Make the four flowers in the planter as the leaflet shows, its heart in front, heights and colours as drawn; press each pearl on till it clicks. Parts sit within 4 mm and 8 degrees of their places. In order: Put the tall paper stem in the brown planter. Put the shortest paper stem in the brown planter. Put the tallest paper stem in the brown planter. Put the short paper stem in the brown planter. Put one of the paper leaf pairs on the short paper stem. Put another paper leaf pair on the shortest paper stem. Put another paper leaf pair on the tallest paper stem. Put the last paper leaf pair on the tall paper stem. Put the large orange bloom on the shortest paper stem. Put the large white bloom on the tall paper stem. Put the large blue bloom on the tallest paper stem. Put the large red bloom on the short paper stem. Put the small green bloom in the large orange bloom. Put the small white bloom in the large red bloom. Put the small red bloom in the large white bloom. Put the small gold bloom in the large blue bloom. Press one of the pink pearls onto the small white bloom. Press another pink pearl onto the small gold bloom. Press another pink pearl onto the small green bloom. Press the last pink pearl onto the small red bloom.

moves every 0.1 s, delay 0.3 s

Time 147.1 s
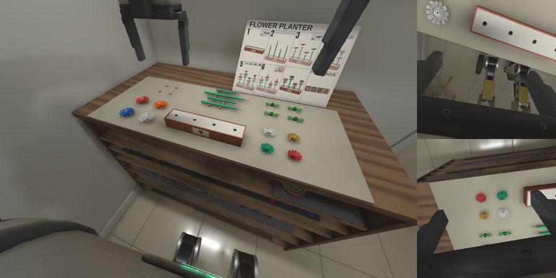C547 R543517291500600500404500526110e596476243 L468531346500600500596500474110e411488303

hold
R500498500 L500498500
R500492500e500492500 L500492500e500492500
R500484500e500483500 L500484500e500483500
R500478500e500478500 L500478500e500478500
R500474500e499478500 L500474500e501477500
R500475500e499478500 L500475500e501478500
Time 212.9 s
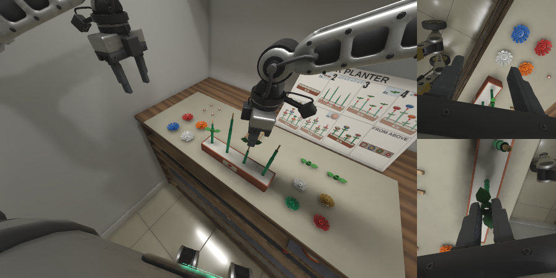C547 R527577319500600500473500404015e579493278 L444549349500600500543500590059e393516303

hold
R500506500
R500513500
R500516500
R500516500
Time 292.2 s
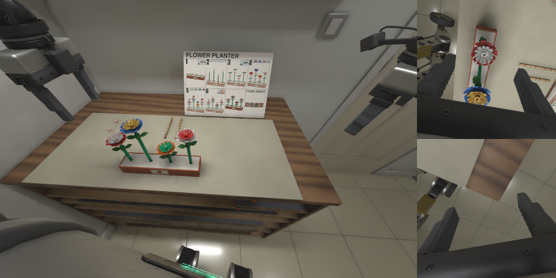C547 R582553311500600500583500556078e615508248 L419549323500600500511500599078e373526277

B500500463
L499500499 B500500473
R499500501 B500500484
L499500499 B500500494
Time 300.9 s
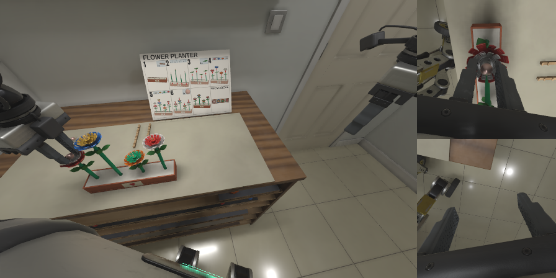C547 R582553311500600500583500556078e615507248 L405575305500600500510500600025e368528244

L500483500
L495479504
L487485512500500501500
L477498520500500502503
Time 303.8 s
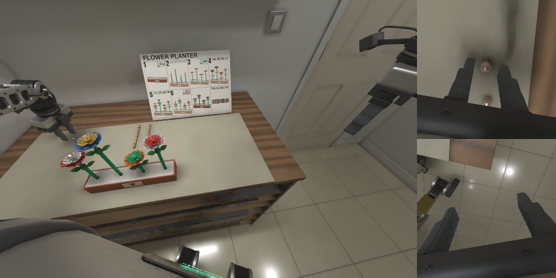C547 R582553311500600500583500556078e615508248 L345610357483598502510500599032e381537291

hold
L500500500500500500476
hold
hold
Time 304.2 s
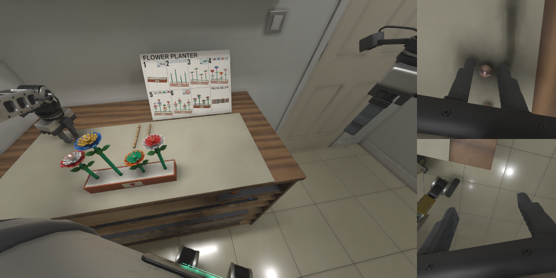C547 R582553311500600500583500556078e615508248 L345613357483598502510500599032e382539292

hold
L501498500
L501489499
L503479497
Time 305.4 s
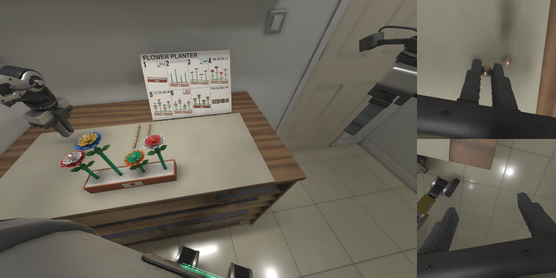C547 R582553311500600500583500556078e615508248 L361595347482598502510500599015e372530275

L539471476e496500486
L539472476e497502490
L539472476e498501494
L539471476e499499499
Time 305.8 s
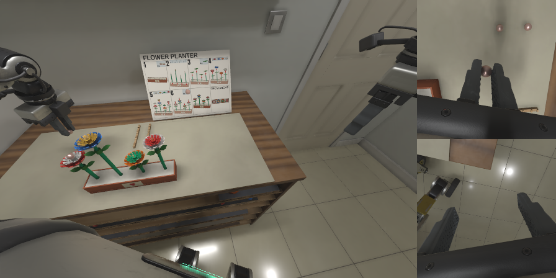C547 R582553311500600500583500556078e615508248 L376583337482598502510499599015e369528266

L539472476e501500503
L538473477
L528479482
L517488489
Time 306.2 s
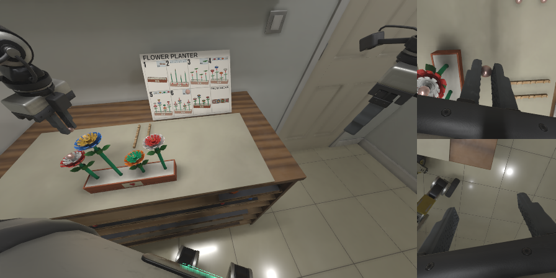C547 R582553311500600500583500556078e615508248 L395569325482598503510499599015e369528262

L511493494
L509493495
L509493495
L509494495
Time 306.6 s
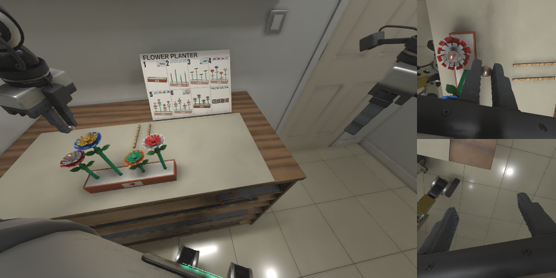C547 R582553311500600500583500556078e615507248 L405561319482598502510500599015e369528265

L508494495
L508494495
Re499500500 L509493495e501493503
L509494495e502492503
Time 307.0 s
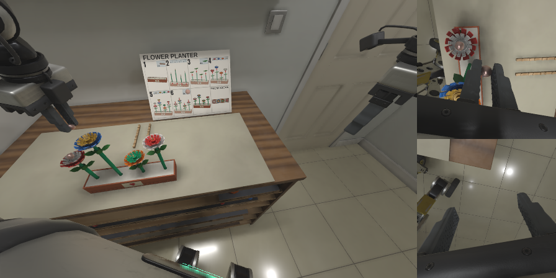C547 R582553311500600500583500556078e615507248 L409559317483598502510500599015e370528267

L509495495e502493503
L508494496e502498504
Re499500500 L507494496e501492502
L507495495e502496503
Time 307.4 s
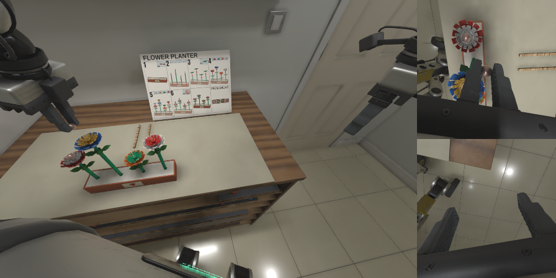C547 R582553311500600500583500556078e615508248 L413556314483598502510500599015e370526269

Re499500500 L508495495e501489501
L508495495e502488500
L509493495e502482499
L510492495500501500500e502479498
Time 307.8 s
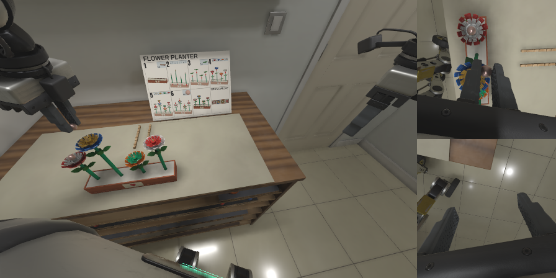C547 R582554311500600500583500556078e615508248 L416555312483599502510500599015e371525270

L509495496
L509502495e503482496
L510509494e502484495
L507512496e501490496
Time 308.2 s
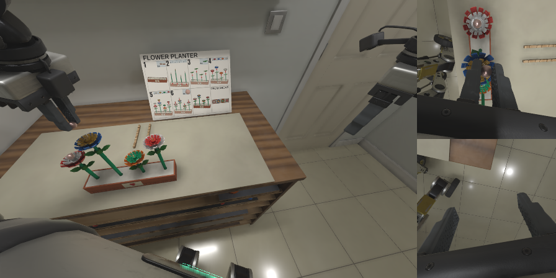C547 R582553312500600500583500556078e615507248 L419551310483598502511500599015e371517270

L502511499e501497498
L500506500
L500502500
hold
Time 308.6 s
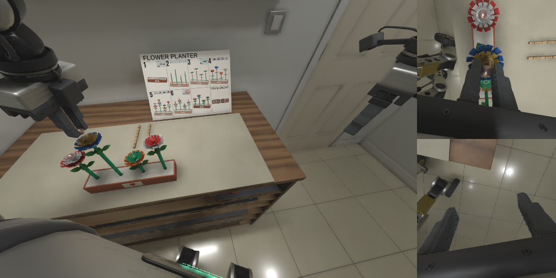C547 R582553311500600500583500556078e615508248 L422555308483598502511500599015e372511268

hold
L500503500e500499499
L499506500e501496497
L499506500e501494496
L500506500e501494497
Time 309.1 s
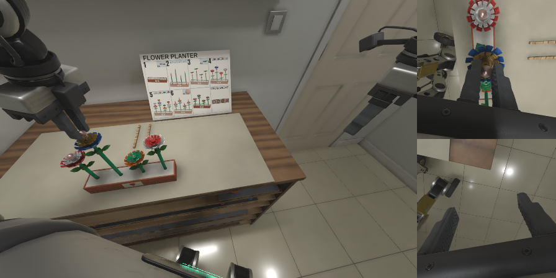C547 R582553311500600500583500556078e615507248 L422556308483599502511500599015e372511267

L500507500e501494497
L500508500e501494497
L500507500e502493498
L500508500e502494499
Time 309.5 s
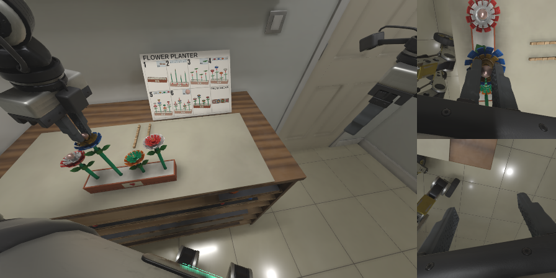C547 R582553311500600500583500556078e615507248 L422559308483599502511500599015e372509266

L500504500e501496499
L500500499
L499499500
hold
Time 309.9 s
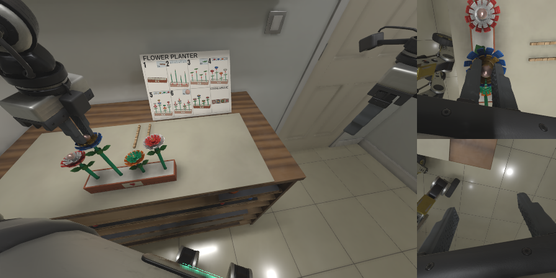C547 R582553312500600500583500556078e614507248 L422560309482598502510499599015e373505265

hold
hold
L500500500500500500510
L500500500500500500507
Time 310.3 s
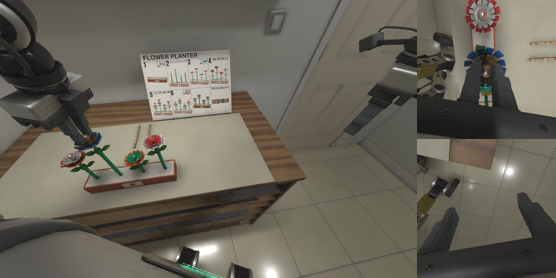C547 R582553311500600500583500556078e615507248 L422560308483599502511500599015e373505264

L500498500
L500489500
L499481501
L490485506500503500500e500497493
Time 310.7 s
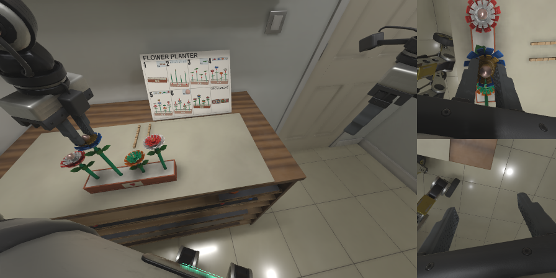C547 R582553311500600500583500556078e615507248 L422560308483599502511500599022e373505264

L479495512499507499503e498498486
L469510519499510498500e497503486
L464522522499511498500e496507488
L462527523499512498500e497507492
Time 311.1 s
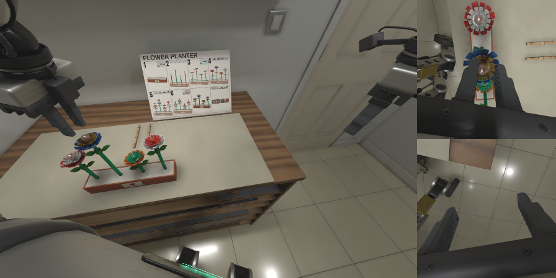C547 R582553311500600500583500556078e615507248 L419554310483599502514500599022e373503263

L461527524499512498500
L461528524499512498500
L461528524499513498504
L461528523499513498500
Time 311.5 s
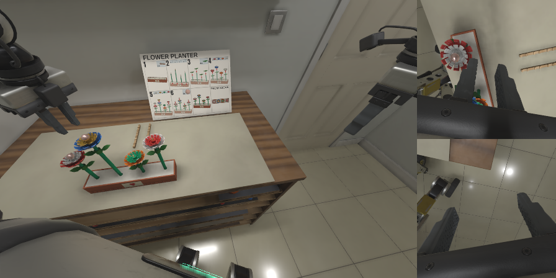C547 R582553311500600500583500556078e615507248 L403563320487599503530501595025e372505257

L461528523499512498500
L461528524499512498500
L461528524499512498503
L462529523499512498500
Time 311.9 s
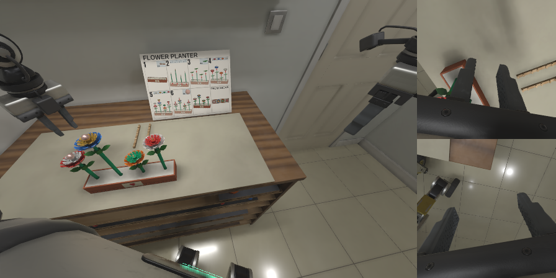C547 R582553311500600500583500556078e615507248 L389573329491600502546502589029e371509259

L464530522499512498500
L473535517499512498500
L483540512499512498500
L491540506499511499500
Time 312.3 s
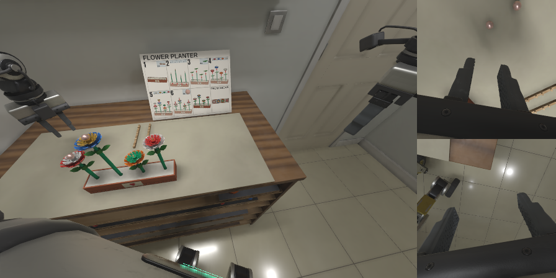C547 R582553311500600500583500556078e615507248 L370587340496600501563502578032e370519267

L497535502500509499500
L500525500500505499500
L501515500500503499500
L501507500
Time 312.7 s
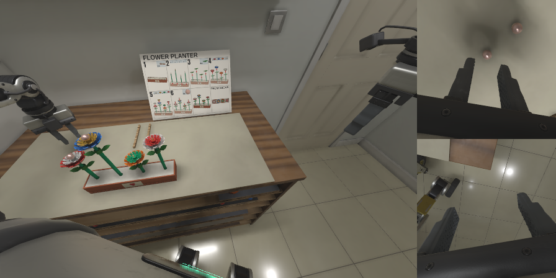C547 R582553311500600500583500556078e615507248 L363603344499600500575501566032e372531274

L501503500
hold
hold
L500506500
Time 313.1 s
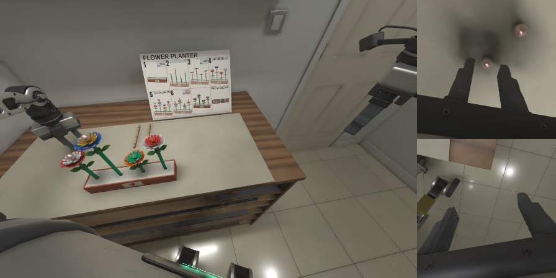C547 R582553311500600500583500556078e615507248 L363609344500600500578500563032e373535275

L500511500
L500511500
L500507500
L500504500
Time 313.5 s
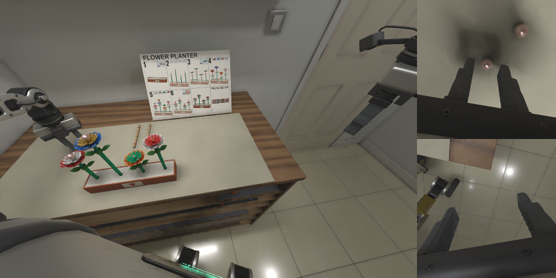C547 R582553311500600500583500556078e615507248 L363611344500600500578500563032e373535275

hold
hold
L500500500500500500476
hold
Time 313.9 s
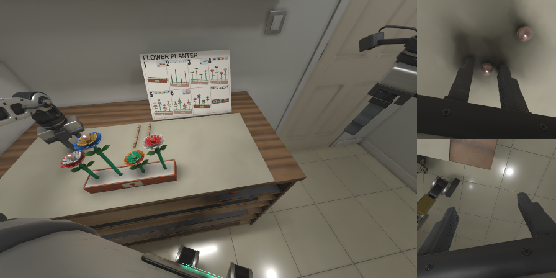C547 R582553311500600500583500556078e615507248 L363614344500600500578500563032e373537276

hold
hold
L500498500
L501489500
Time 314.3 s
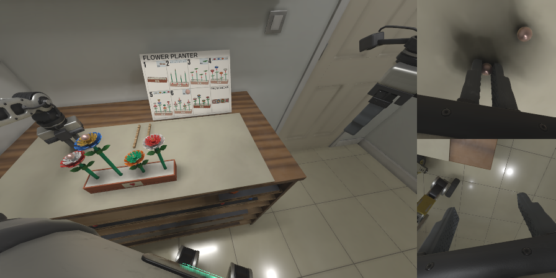C547 R582553311500600500583500556078e615507248 L363614344500600500578500563014e373537276

L504479500500502500500
L516477497500508500500
L530479494500515500500
L536482492500518500500
L538483491499519500500
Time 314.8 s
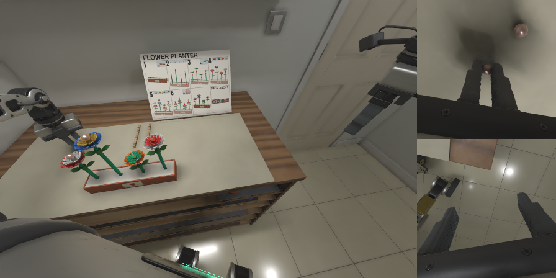C547 R582553311500600500583500556078e615507248 L364609344500600500578500562014e373534275

L538484492499519500500
L538483493500519500500
L538483492500519499500
L538483492500519499500
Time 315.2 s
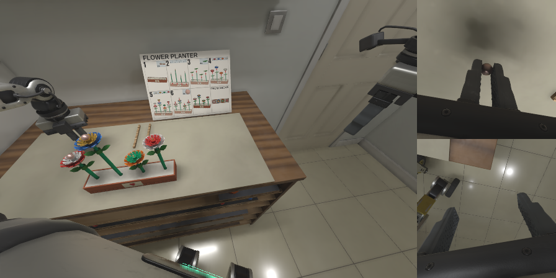C547 R582553311500600500583500556078e615507248 L378601341500600500591500541014e371527271

L538484492499518500500
L539484492499519500500
L538483493500519499500
L538483492500519499500
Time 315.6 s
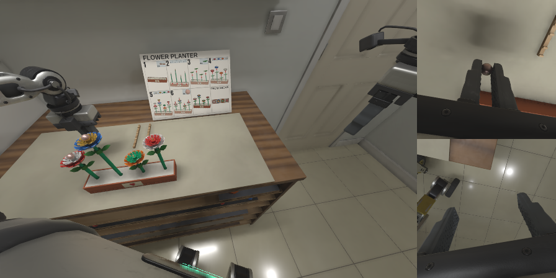C547 R582553311500600500583500556078e615507248 L393594338500600500599500516014e371524270

L538484492500519500500
L538484493500519500500
L538484493499519500500
L538484492499519500500e515523526
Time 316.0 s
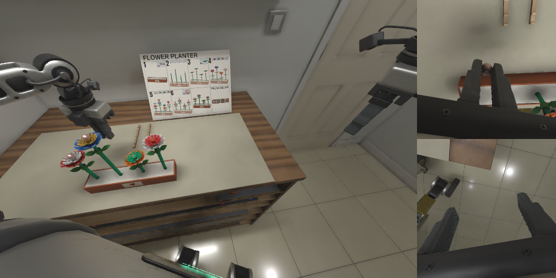C547 R582553311500600500583500556078e615507248 L412586334500600500599500484014e372529273

L535486488500518500500e514514522
L531488484500518500500e511506517
L523493476499519500500e505499508
L516498469499519499500
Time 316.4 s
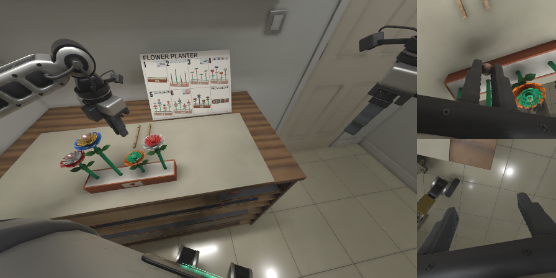C547 R582553311500600500583499556078e615507248 L428578330500600500590500456014e377540283

L510503465500518499500
L507506467500515500500
L504509480499509500500
L501510493
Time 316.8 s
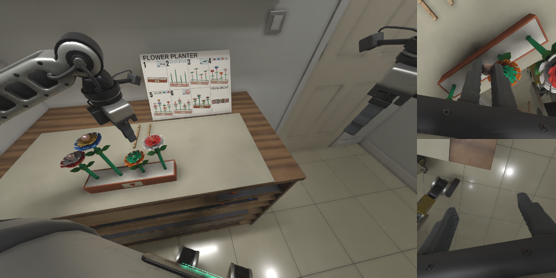C547 R582553311500600500583500556078e615507248 L439575320500600500574500433014e379541286

L500507499
hold
hold
L500502500
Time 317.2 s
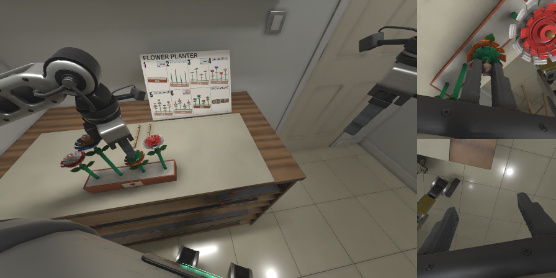C547 R582553311500600500583500556078e615507248 L441579311500600500563500422014e376539283

L500505501
L500506501
L501507500
L500507500
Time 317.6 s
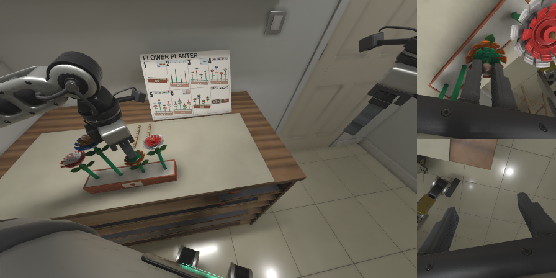C547 R582553311500600500583500556078e615507248 L441580311500600500563500423014e376539282

L500507500
L500507500
L500508500
L500504500
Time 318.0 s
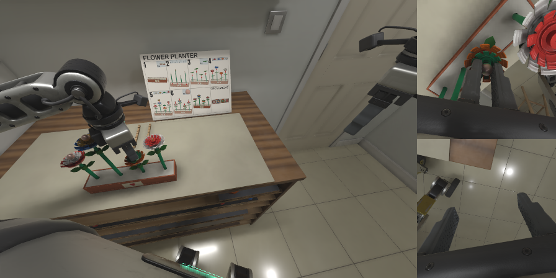C547 R582553311500600500583500556078e615507248 L441582311500600500563500423014e376539282

L499500499
L499499500
hold
hold
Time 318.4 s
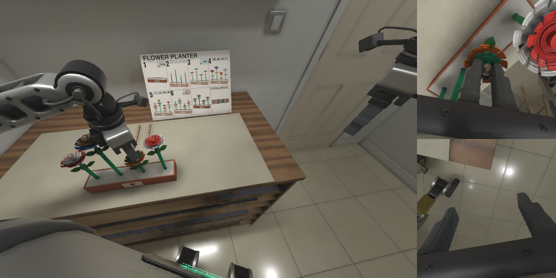C547 R582553311500600500583500556078e615507248 L441583311500600500563500423014e376539282

hold
L501500500500500500510
L501500500500500500508
L500500500
hold
L500498500
